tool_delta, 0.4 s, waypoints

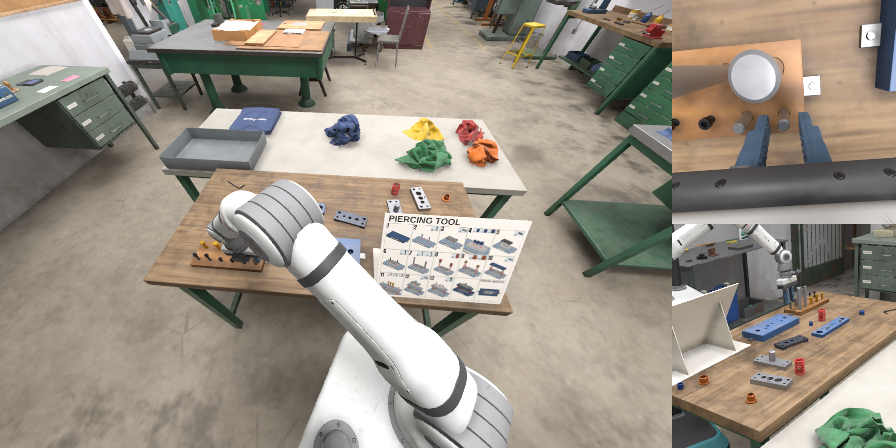R -298 706 399, 2 99 13, 100 -1 -9, 28. Base. Camera 766, 0 78 62, 100 0 0

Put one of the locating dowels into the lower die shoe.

R500500500500501500472
